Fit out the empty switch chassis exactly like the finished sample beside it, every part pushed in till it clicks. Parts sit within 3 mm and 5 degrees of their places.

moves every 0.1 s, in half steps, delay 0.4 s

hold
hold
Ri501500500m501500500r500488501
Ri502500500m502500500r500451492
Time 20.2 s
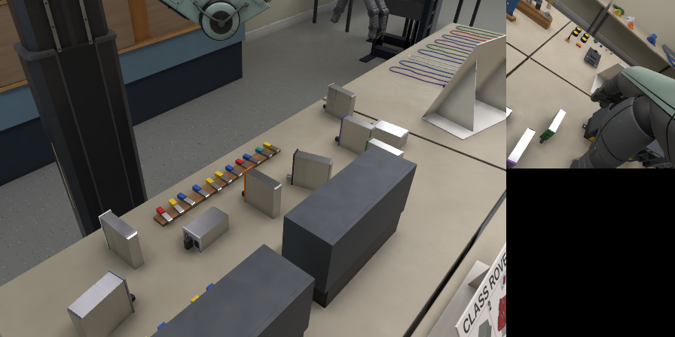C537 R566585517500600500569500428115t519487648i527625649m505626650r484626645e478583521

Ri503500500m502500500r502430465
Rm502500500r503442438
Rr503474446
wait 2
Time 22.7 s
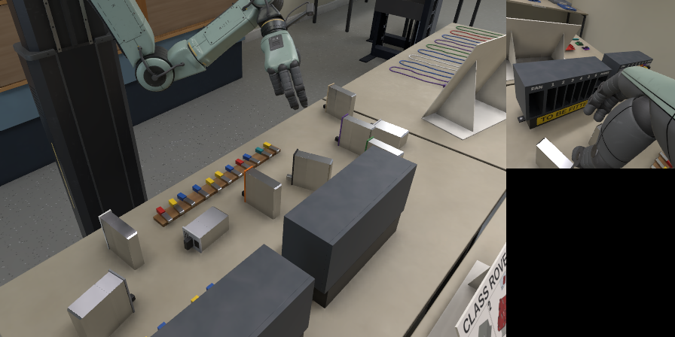C537 R528622483535593485487489402052t519521648i530592650m508592650r486549580e435614509

R452546457499532487500
R453546459501532487500
R451546459500532485500
R454544461499530487500
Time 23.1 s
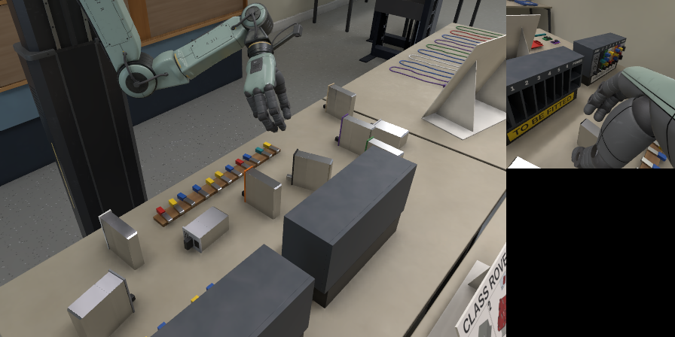C537 R518632473540588476462492408053t519520648i530592650m508593649r486548580e424617506

R458540465500526489500
R476524479500516494500
hold
R500500500
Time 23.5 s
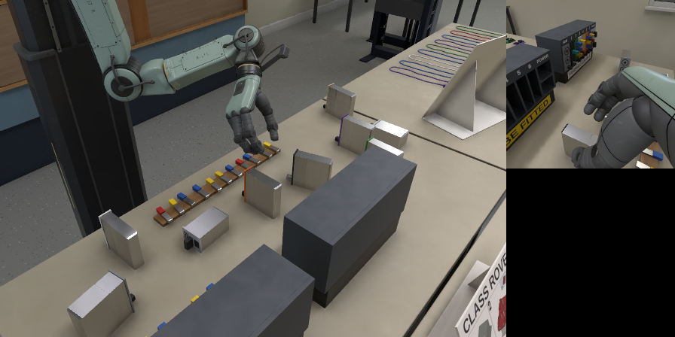C537 R507642463543584466441497420053t519520648i530592650m508593649r486548580e416619504

hold
R500504500
R502528499
R501554497
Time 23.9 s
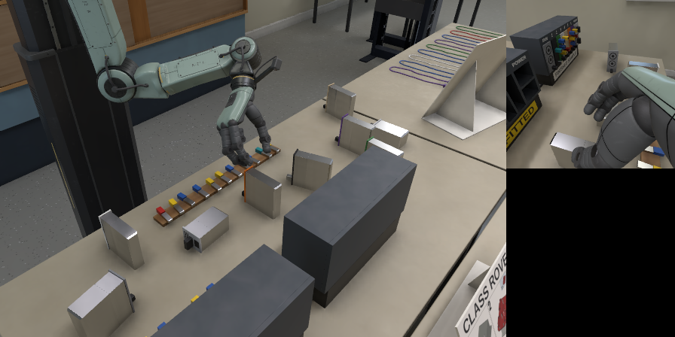C537 R503646459543582461433500426053t519520648i530592650m508593649r486548580e412619503

R501566497
R500566500
R498556501
R498544501
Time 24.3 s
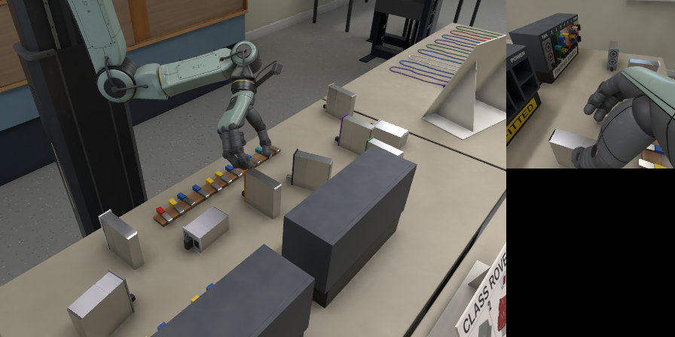C537 R503651459542582461433500426053t519520648i530592650m508593649r486548580e412619503

R500524500
hold
hold
hold
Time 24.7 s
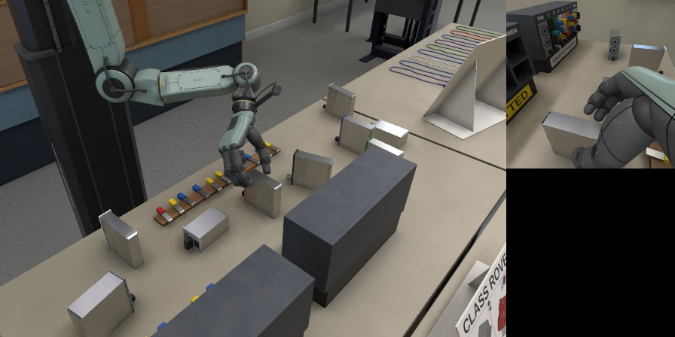C537 R503664459542582461433499426053t519520648i530592650m508593649r486548580e411619503

Rt500502500i500499500m500499500
Rt500505500i500496500m500496500
hold
Rt500504500i500496500m500496500
Rt500504500i500496500m500496500
Ri500496500m500496500
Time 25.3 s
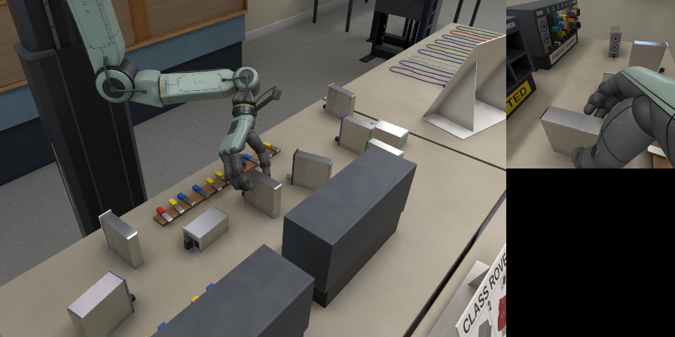C537 R503666459542582461433500426053t519520649i530592650m508593649r486548580e411619503

Rt500503500i501496500m500496500
Rt500504500i501496500m500496500
Rt500504500i500496500m500496500
Rt500504500i500496500m500496500
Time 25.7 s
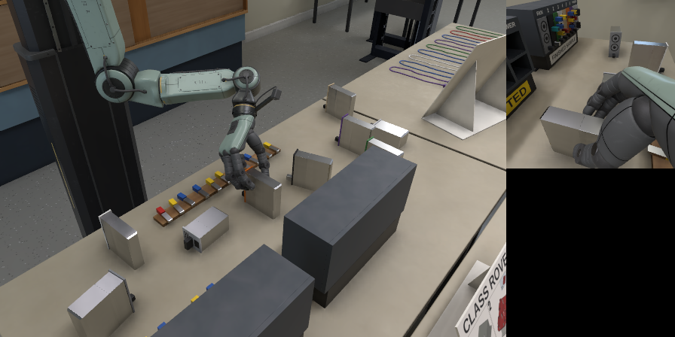C537 R503666459542582461433500426042t520526649i530587650m508587649r486548580e411619503

Rt500504500i500496500m500496500
Rt500504500i500496500m500496500
Rt500504500i500496500m500496500
Rt500499500i500501500m500496500
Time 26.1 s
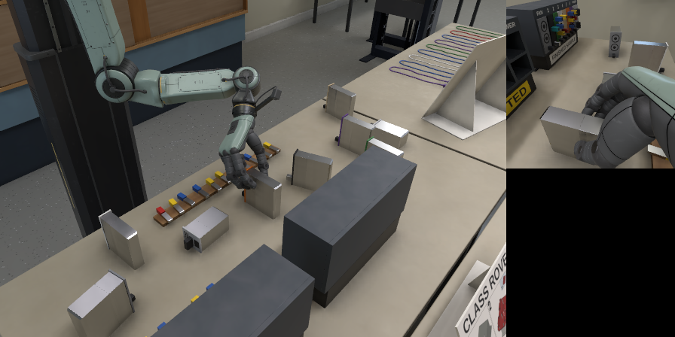C537 R503666459542582461433500426033t520530649i531581650m508582649r486548580e411619503

Rt500506498i499498499m500498499r500500499
Rt501518495i499492498m500494497r500500497
Rt503528491i498487496m500489495r500500496
Rt503529490i498486496m499487495r500500496
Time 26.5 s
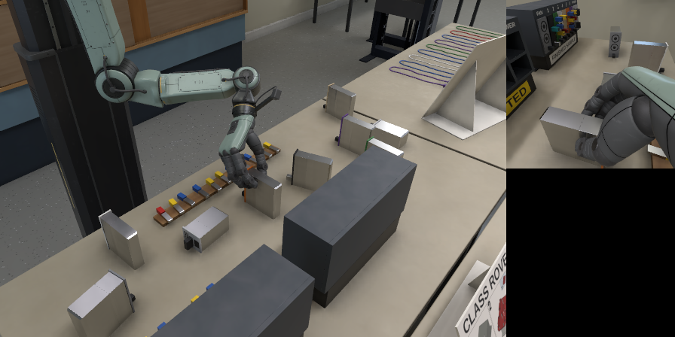C537 R503666459542582461433500426025t520533649i531577650m508577650r486548580e411619503

R500496500i498485496m499486495r500500496
R500480500r500500497
R500462496t503528490i498485495r500501497
R510446477r500501497
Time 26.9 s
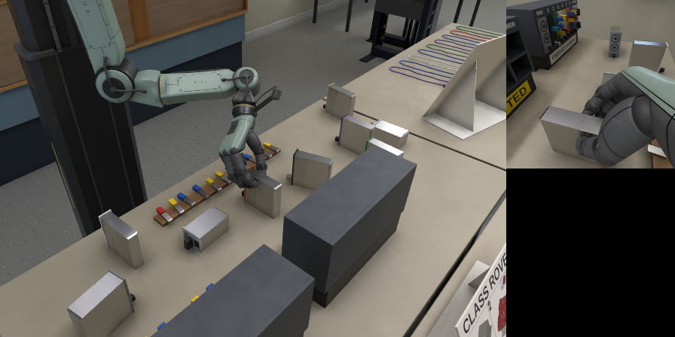C537 R503666459542582461433499426021t520536648i531577650m508577649r486548576e411619503

R520440455499500498500
R529442439r500501497
R530448431499500498500
R527456439497500497500
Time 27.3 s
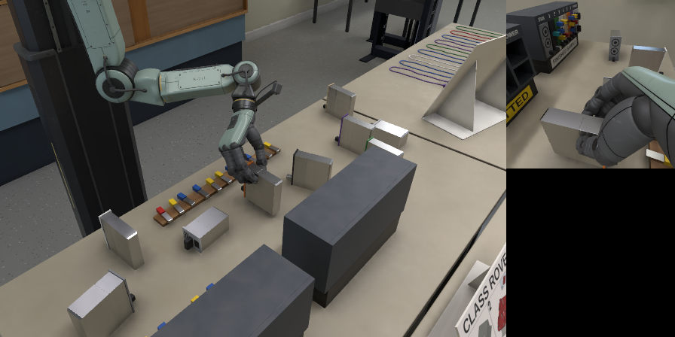C537 R503660458542582461433500426021t520536648i530576650m508576649r486549572e411619503

R522464452r500502498
R511480474
R503492492
hold
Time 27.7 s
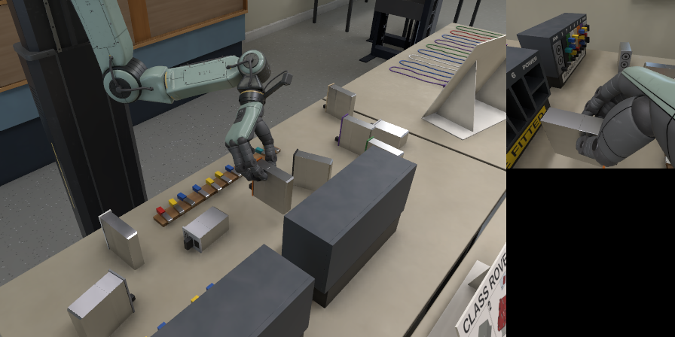C537 R510648444543582462433500426021t520536648i530576650m508576649r486550569e417618501

hold
R514506488
R528512473497502499500
R537512468
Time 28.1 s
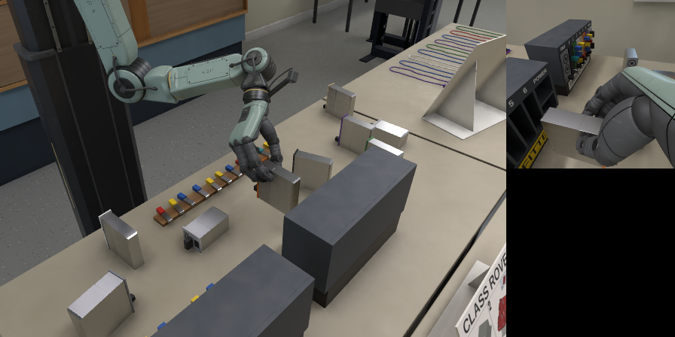C537 R512645439544581461433500426021t520536648i530576650m508576649r486552567e421618500

R535510469499502498500
R530504473
R523500478499500498500
R518498482
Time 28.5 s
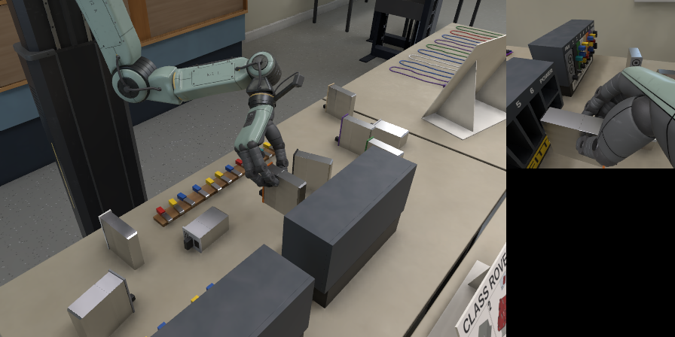C537 R516647436543580460433499426021t520536648i530576650m508576649r486552567e424617499

R516498487
R513498490
R511498491
hold
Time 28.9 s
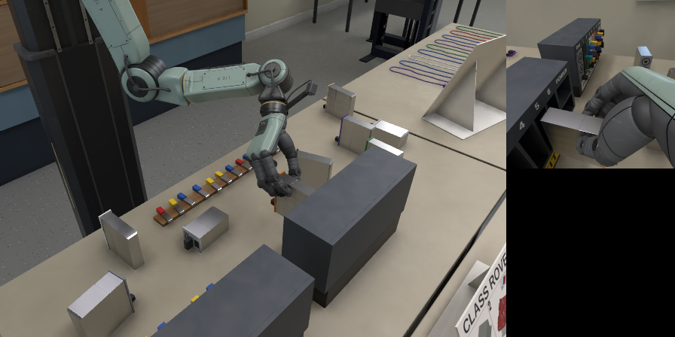C537 R522648430544580459432500427021t520536648i530576650m508576649r486552567e431615496

R499500498
hold
hold
R513498488
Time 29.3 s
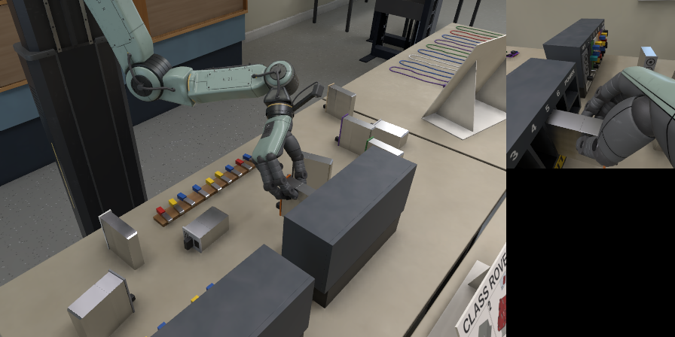C537 R525648427544580459432500427021t519536648i530576650m508576649r486552567e435614495

R525498477
R530500473
R529500475
R516498487
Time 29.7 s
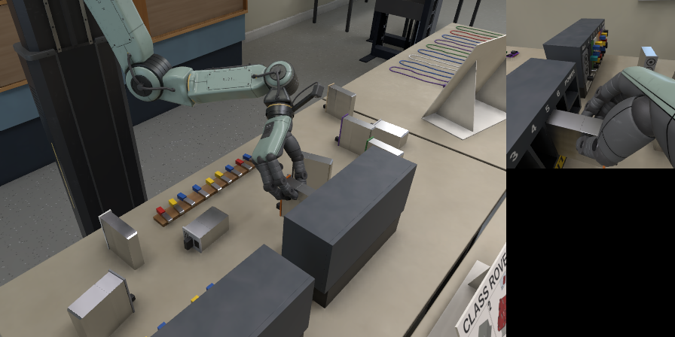C537 R525648427544580459432500427021t519536648i530576650m508576649r486552567e435614495

R505500496
hold
hold
Rt502515496i499493498m500493497
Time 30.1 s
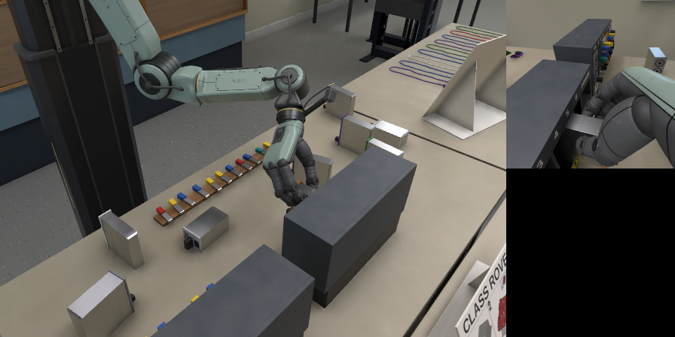C537 R532648422544580459432500427021t519536648i530576650m508576649r486552567e441611492

Rt501500500i500499500m500499500
Rt500499500i500501500m500501500
hold
Rt500500499i500501500m500501500
Ri500501500m500501500
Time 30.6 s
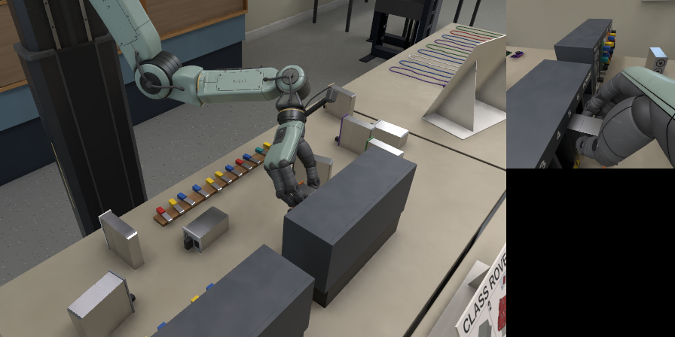C537 R532648421544580459432500427022t520535648i530576650m508576649r486552567e442611492

Rt500496500i500505500m500505500r500500501
Rt500493500i500507500m500507500r500498505
Rt500495500r500499506
Rt500498500r500499506
R489500509r500499506
R469500525r500499505
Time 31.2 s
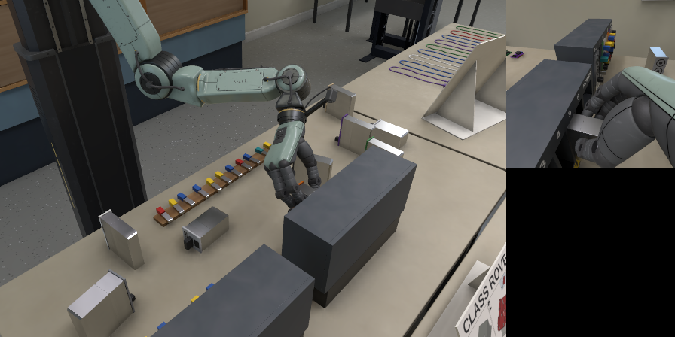C537 R532648421544580459432500427028t520532648i531579650m508579650r486552567e442611492

R458502539r500499504
R453502543
R467512541497500499500
R494530537497500497500r500500501
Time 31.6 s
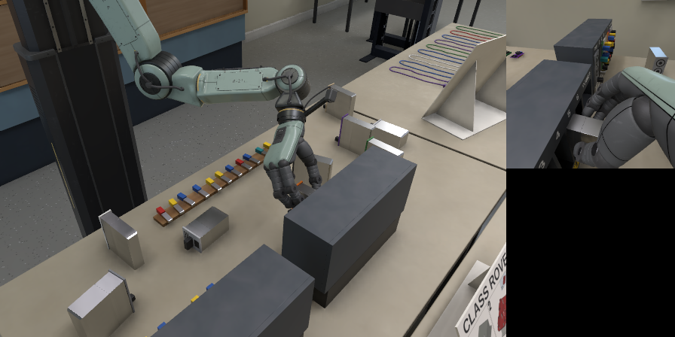C537 R531648422544580459432500427038t520527648i531585650m508585650r486550575e441611492

R517542526496498495500
R531542513496498495500
R539528495
R542512476499500498500
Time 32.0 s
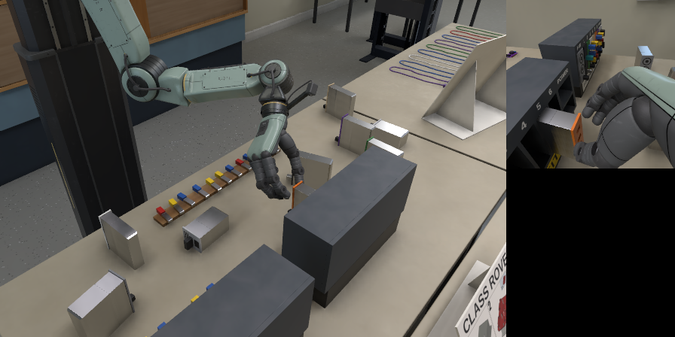C537 R522649431545579458432500426038t520527648i531585650m508585650r486549579e431615497

R541502464
R538500465
R530500473
R518498482
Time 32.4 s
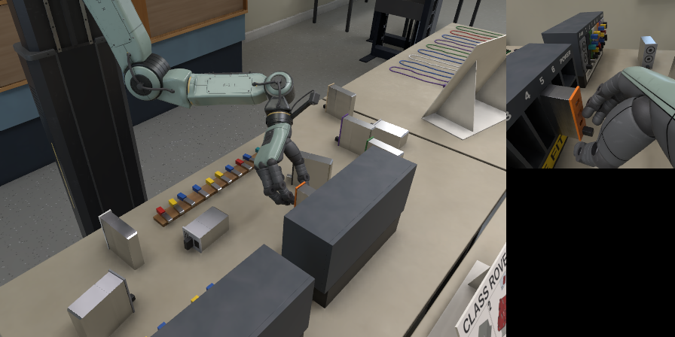C537 R528657434547577456433499426038t520527648i530585650m508585650r486549580e434614498

R514498486
R519498484i502500500
R520500485i502501501
R521500487i503502501
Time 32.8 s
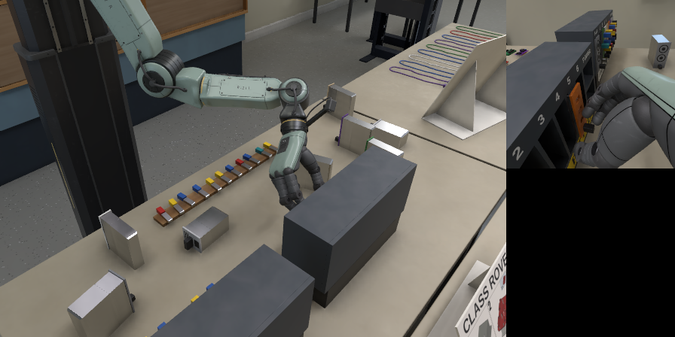C537 R536657427547576456433500426038t520527648i530585650m508585650r486549580e443610494

Ri503503501
hold
Ri504504502
R519500488i504504502
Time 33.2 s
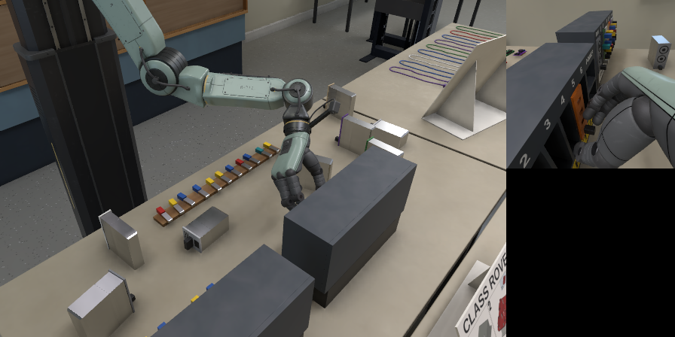C537 R536657425546577456431499427037t520527648i528582649m508585650r486549580e446609493

Ri505505502
R503500503t500497500i506509502m500503500
R478500531501492497500i507511502
R464496560500490500500i506509501
R469492584501488502500i499500499
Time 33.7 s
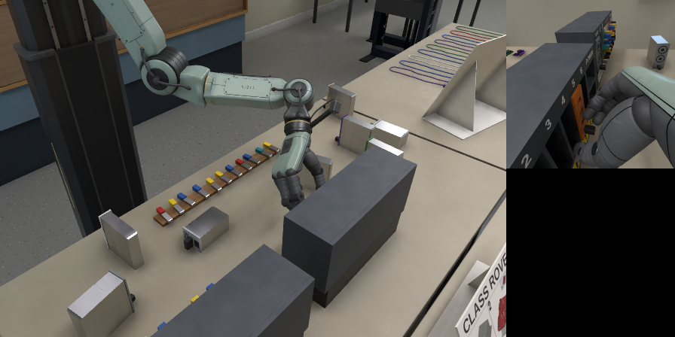C537 R537657426546577455431499428037t520527648i528582649m508585650r486549580e446609493

R488486593501484502500i496496499
R504486594502482504500
R512488592502482506500
R514488592504482505500
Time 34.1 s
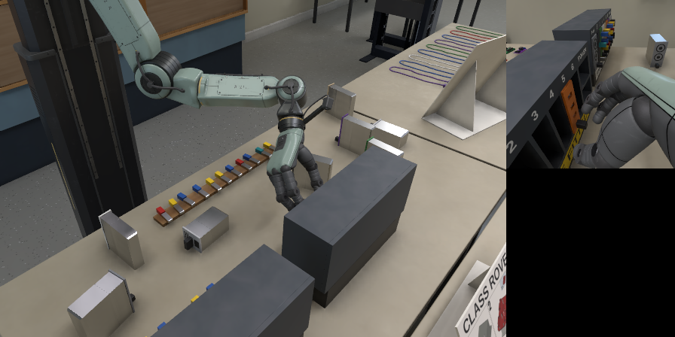C537 R533657432548577458434500425046t519525648i535593651m508588650r486549580e438613496

R510486593504482505500
R508484594504480505500
R510486587503482503500
R509490576502484504500
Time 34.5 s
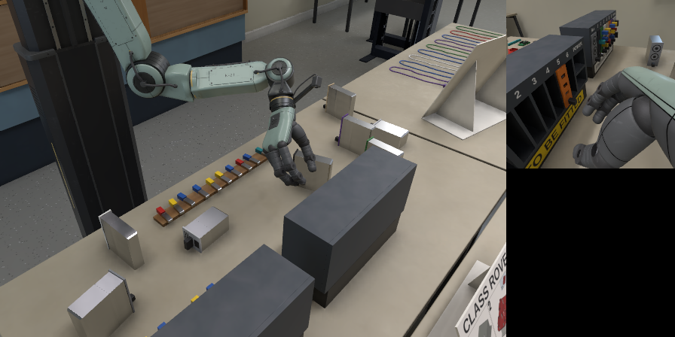C537 R533654453551578464443499418045t519524648i531589650m508588650r486549580e433615502

R507492553502488504500
R504496524
hold
hold
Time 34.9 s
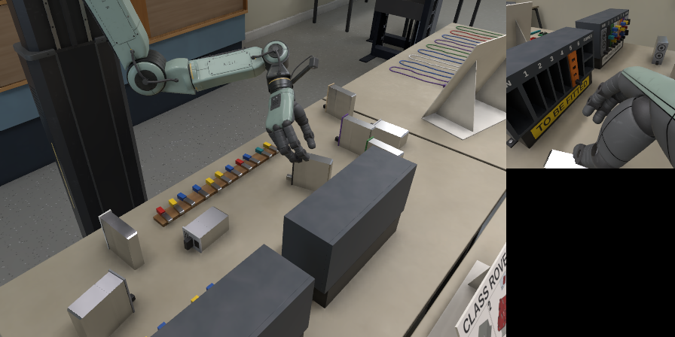C537 R535651473553581473455500411045t519524648i531589650m508588650r486549580e431615507

hold
R499524498502500499500
R497548499503500501500
R497556499
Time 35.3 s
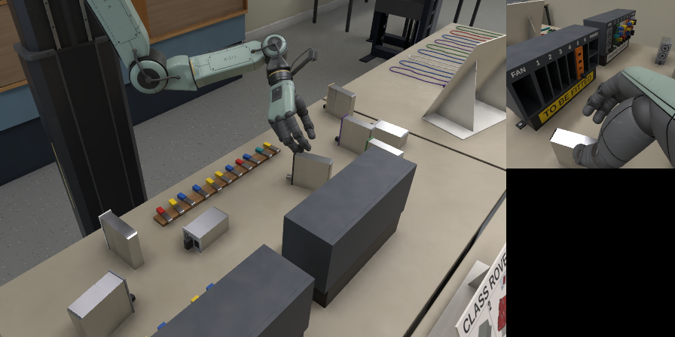C537 R536650480553582476459499409045t519524648i531589650m508588650r486549580e431615508

R498552501
R498544501
R498534501
R500518500
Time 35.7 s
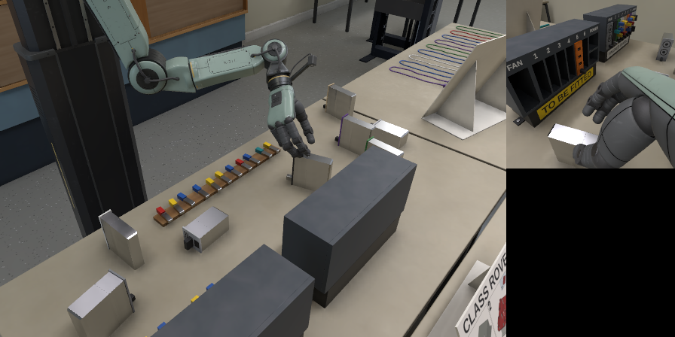C537 R536655480552582477459500409045t519524648i531589650m508588650r486549580e431615508

R500506500
hold
hold
Ri500497500m500498500
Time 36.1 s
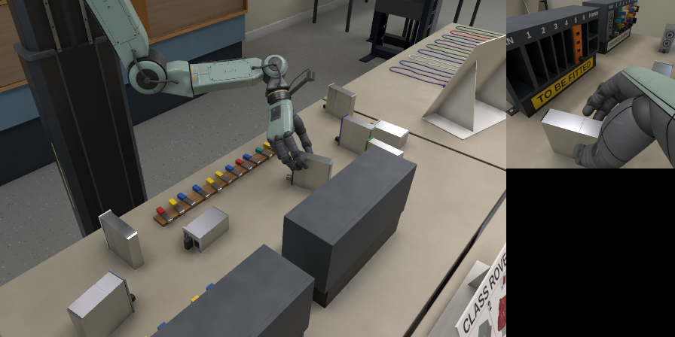C537 R536665480552582477459500409045t519524648i531589650m508588650r486549580e430615508

Rt500504501i500494500m500495500
Ri500494500m500495500
Rt500504500i500494500m500495500
Rt500505500i500494500m500495500
Rt500505500i500494500m500495500
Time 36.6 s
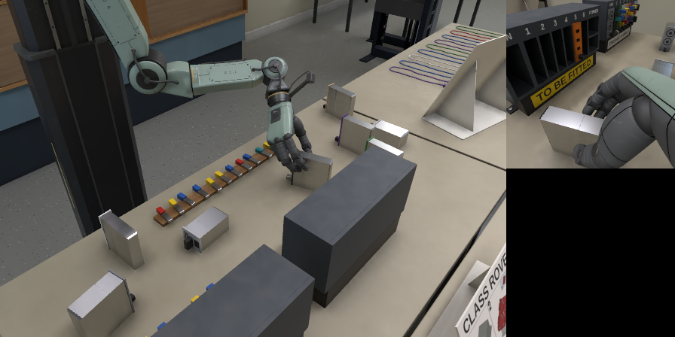C537 R536666480552582477459500409043t519525648i531587650m508587650r486549580e431615508

Rt500505500i500494500m500495500
Rt500505500m500495500
Rt500501500i500499500m500495500
Rt500506499i499495499m500498499
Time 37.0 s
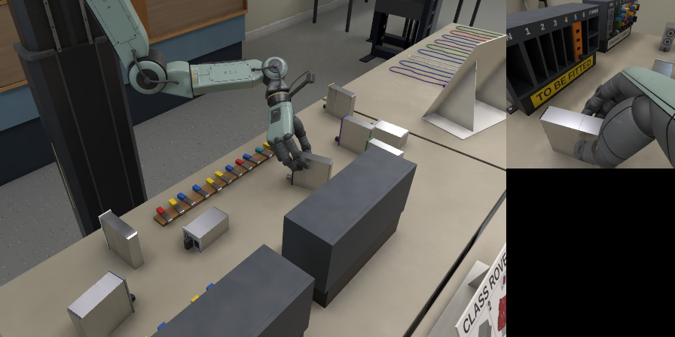C537 R536666480552582477459500409030t520530649i531579650m508580650r486549580e431615508

Rt501518495i498490497m500493497r500500497
Rt503529490i498485495m499489494
R500496500t503531489i498484494m499487494r500500496
R500480500t503531489i497482494m499486494r500500497
R500462496500504500500r500500497
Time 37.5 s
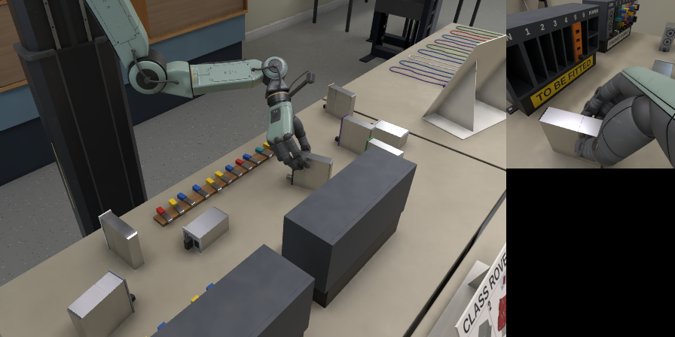C537 R536666480552582477459500409024t520532649i531576651m508576650r486549580e431615508

R507450474499512498500r500500497
R515448451499522498500r500501497
R519454436499528498500r500501497
R521460429497532499500
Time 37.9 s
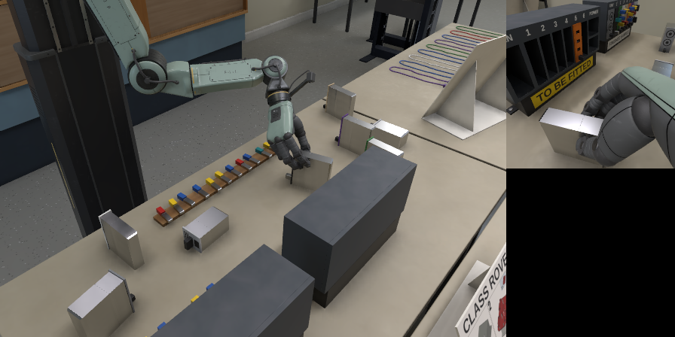C537 R536664480552582477460500409021t519535649i531575650m508575649r486549575e430615508

R518466434497530499500r500501497
R513472447497524499500
R505484470497514499500
Rr500501498
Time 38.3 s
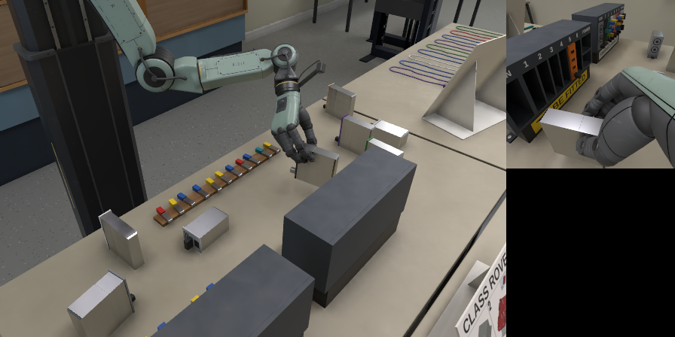C537 R538654470549582470447501415021t519535649i530575651m508575649r486550571e438613507

R498498501
hold
R502498499
R513498488501500497500
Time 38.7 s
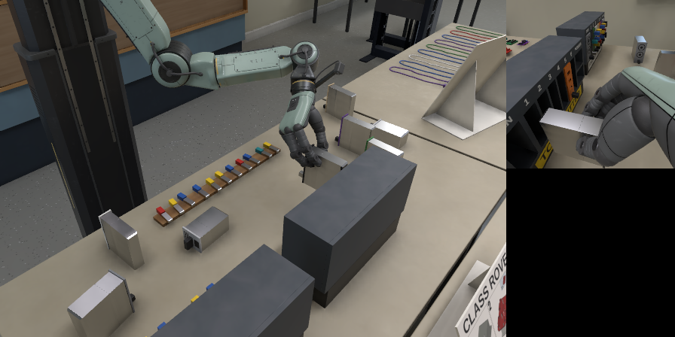C537 R541648458543581460433500426021t519535649i530575651m508575649r486551569e448608504

R523496478503502497500
R525496477503502497500
R519498484
R514496488
